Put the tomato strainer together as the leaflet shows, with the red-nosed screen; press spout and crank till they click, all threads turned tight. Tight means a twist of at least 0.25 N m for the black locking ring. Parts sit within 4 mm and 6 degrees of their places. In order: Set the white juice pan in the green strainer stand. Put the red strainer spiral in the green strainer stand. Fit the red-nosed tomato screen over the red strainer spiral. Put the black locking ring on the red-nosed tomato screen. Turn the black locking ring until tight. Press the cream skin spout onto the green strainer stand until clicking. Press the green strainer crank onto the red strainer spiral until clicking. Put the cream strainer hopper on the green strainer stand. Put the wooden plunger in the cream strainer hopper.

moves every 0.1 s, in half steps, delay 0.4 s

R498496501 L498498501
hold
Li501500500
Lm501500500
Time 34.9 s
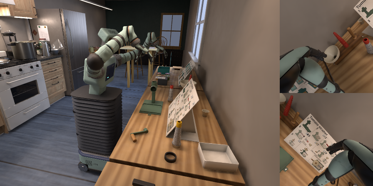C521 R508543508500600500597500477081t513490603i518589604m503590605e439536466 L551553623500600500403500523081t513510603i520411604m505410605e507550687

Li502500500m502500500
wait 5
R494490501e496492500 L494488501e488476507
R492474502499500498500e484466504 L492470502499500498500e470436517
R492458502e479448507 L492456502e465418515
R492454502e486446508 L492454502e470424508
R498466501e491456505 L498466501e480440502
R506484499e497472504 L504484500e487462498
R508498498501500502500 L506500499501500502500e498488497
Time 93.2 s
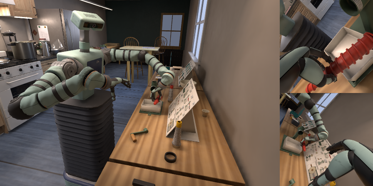C521 R478567433530588537566453559081t513490603i518589604m503590605e385568391 L534615516513599493595486472020t513480605i526448605m500448604e508542562

L458446462513504463500t505459477i500522491m505517491
L444466458506488474500t501459477i503521491
L440492463494472490500
L455506489492476498500t495461478i503523490m503514493
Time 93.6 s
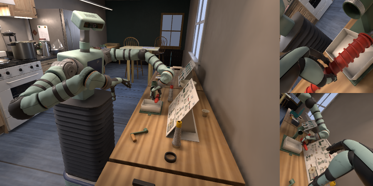C521 R478567433530588537566453559081t513490603i518589604m503590605e385568391 L534611515517598495594482470019t514479604i517446605m499449603e508538563

L477508516494488501500t494461478i500525489
L489504518
L495500507499498503500t497461478m495515493
L497498502t503463481i494521491
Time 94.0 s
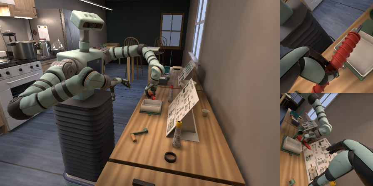C521 R478567433530588537566453559081t513490603i518589604m503590605e385568391 L525604507536593501590466474017t522476604i515444605m502450603e507530562

Lt509465483m495519492
Lt514467484i495518492m497522490
L500496504498492501500t515466483
L501496506496484500500t516466483
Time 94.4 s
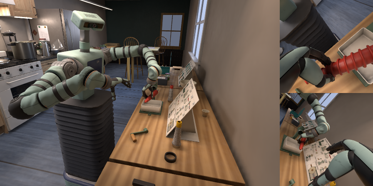C521 R478567433530588537566453559081t513490603i518589604m503590605e385568391 L520606508536593501592465484018t506476603i522448605m510443605e507531566

L501496506496476500500t515464481i497520491m499522489
L501496506496470500500t512461479i498522490m500522489
L501496506496470500500t508460478
L500496509495472503500t503460477
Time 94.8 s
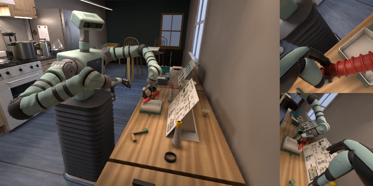C521 R478567433530588537566453559081t513490603i518589604m503590605e385568391 L520606508535594502593466486019t504476603i520447605m505443606e508532567

L503496521497482502500i504522491m503515493
L507496537t495461478i504523490
L508496543500498500500
L506498540t493463479i504526489m504515491
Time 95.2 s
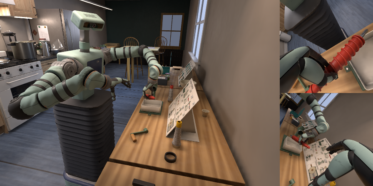C521 R478567433530588537566453559081t513490603i518589604m503590605e385568391 L521606509534594506594466507017t519477604i512445605m501450603e508533571

L504498532
L502496524
Lt496462479m498517492
L500496504t499460478i500522490m497516492
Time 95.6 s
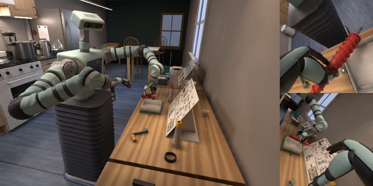C521 R478567433530588537566453559081t513490603i518589604m503590605e385568391 L522606516533594507593467516017t521476604i519443606m500450604e508533578

hold
hold
L496496493t514464482i494516493m496521490
L496494484t520468485i493511495
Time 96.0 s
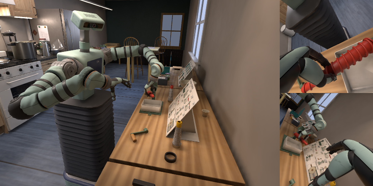C521 R478567433530588537566453559081t513490603i518589604m503590605e385568391 L523606520533594507593467516019t511478604i516446605m508446605e508533582

L493492476t523471488
L492490470t525473489i495510495m494520491
L493490467499500498500t525473489m494519491
L495492471501500497500t523472488
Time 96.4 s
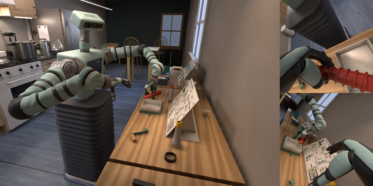C521 R478567433530588537566453559081t513490603i518589604m503590605e385568391 L523606520532594507593467515011t495472600i524454603m511443606e508533582

L495496482508504498500t519468485i496517493
L492500493514508497500t512463481i496522491m496520490
L493502495518508495500t506460478i497524489
L492504498519508494500
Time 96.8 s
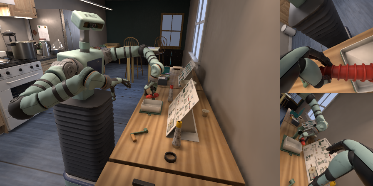C521 R478567433530588537566453559081t513490603i518589604m503590605e385568391 L522604513533594507593467515018t504476603i521448605m510444606e508533576

L493502499516508496500t499460478
L496500500512506498500t497460478i501523490
L497498502
L497496502502500499500t494461478m498514492
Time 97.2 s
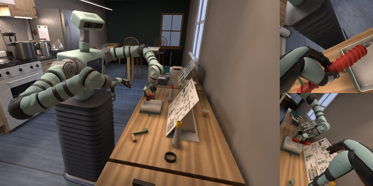C521 R478567433530588537566453559081t513490603i518589604m503590605e385568391 L521605510535592514593463508019t522478604i519445605m508448604e508532568

hold
Lt492461479
L499496503t491464481i504522491m499513493
L502496508t489467484i504520492m500511494
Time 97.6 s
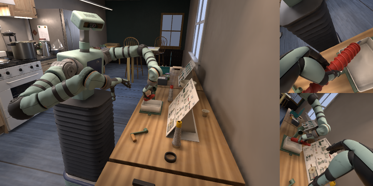C521 R478567433530588537566453559081t513490603i518589604m503590605e385568391 L521606509538590521592461500017t524477604i514446605m506450604e507531562

L506494515t490469486i502519493m500511495
L511492519t496470487i496516494
L513490523t503472489i497514495
L513488523t507473490i497512496
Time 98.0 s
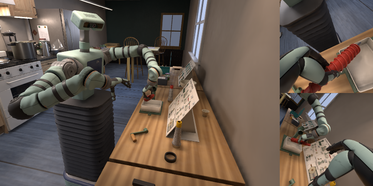C521 R478567433530588537566453559081t513490603i518589604m503590605e385568391 L521606509538590521592461500017t523477604i513445605m505449604e507531562

L513488523t508474491
L511490519t508474491m499515494
L508494514
L503496510t507474491
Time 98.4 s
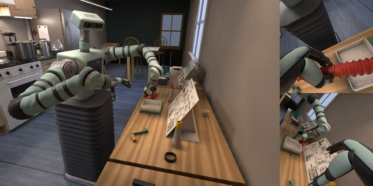C521 R478567433530588537566453559081t513490603i518589604m503590605e385568391 L523605513538590521592461500019t505477603i521447605m506444605e507530565

hold
L499496503
Lm500512494
hold
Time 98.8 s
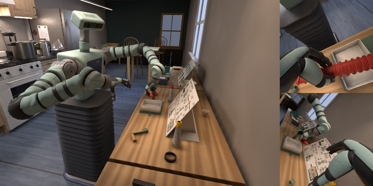C521 R478567433530588537566453559081t513490603i518589604m503590605e385568391 L526603516538590521592461500020t508478604i520446605m505445605e507529567

L495496496
L493496488
L490496483
L488496479t504473490m499511496
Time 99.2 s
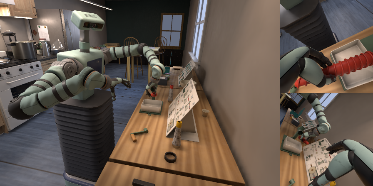C521 R478567433530588537566453559081t513490603i518589604m503590605e385568391 L526603517538590521592461500020t511479604i520446605m505446605e507529568

L490498478502500499500
L489500481506500499500
L489500488514498497500
L490502494519498494500
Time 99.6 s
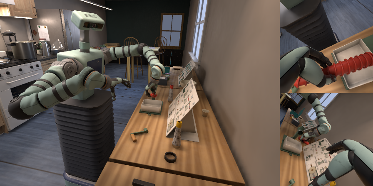C521 R478567433530588537566453559081t513490603i518589604m503590605e385568391 L525603514538590522592461500020t512479604i520446605m506446604e507529565

L489504497521498493500
L487504498522496494500
L489504497524496493500
L490504499524498493500
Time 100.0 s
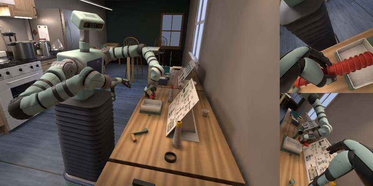C521 R478567433530588537566453559081t513490603i518589604m503590605e385568391 L523604510539588527592460499020t512479604i520446605m505446604e506530558

L491502500520498495500
L493502499514498497500
L496500500508498498500
hold
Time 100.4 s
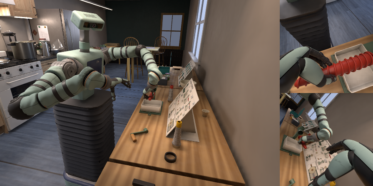C521 R478567433530588537566453559081t513490603i518589604m503590605e385568391 L521605509542580543590456493020t512479604i520446605m505446604e503531548

hold
L499496510502502499500
L500496516503506498500
L501496527504506500500
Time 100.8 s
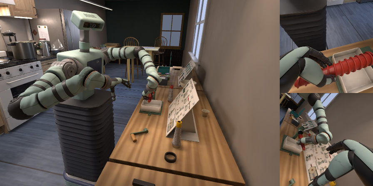C521 R478567433530588537566453559081t513490603i518589604m503590605e385568391 L520606509543573552589455490020t512479604i520446605m505446604e500533542

L505496536
L506496540502500499500
L506496540t505473490
L504496532
